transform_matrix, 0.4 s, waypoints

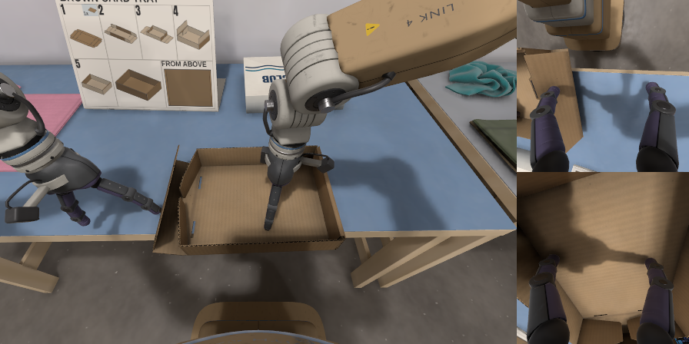R 375 -34 815, 1 7 -100, -97 22 0, 126, tips 0 -75 146, 0 74 147. L 301 262 859, -7 -23 -97, -4 97 -22, 126, tips 0 75 146, 0 -76 146. Base. Head 0 52. Camera 109 2 1234, 62 0 -79, 0 -100 0
right matrix: -0.224 -0.975 0.012 0.375 -0.972 0.224 0.066 -0.034 -0.067 0.003 -0.998 0.815; gripper: 0.126; thumb: 0.000 -0.075 0.146; index: 0.000 0.074 0.147
left matrix: -0.996 -0.042 -0.074 0.301 -0.024 0.974 -0.226 0.262 0.082 -0.223 -0.971 0.859; gripper: 0.126; thumb: 0.000 0.075 0.146; index: 0.000 -0.076 0.146
base: 0.000 0.000 0.000
head: 0.001 0.906

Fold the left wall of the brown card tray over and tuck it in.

right matrix: -0.221 -0.975 -0.004 0.374 -0.973 0.220 0.070 -0.034 -0.067 0.019 -0.998 0.808; gripper: 0.118; thumb: 0.000 -0.066 0.149; index: 0.000 0.066 0.150
left matrix: -0.996 -0.046 -0.076 0.311 -0.029 0.976 -0.214 0.252 0.084 -0.211 -0.974 0.867; thumb: 0.000 0.074 0.146; index: 0.000 -0.083 0.142
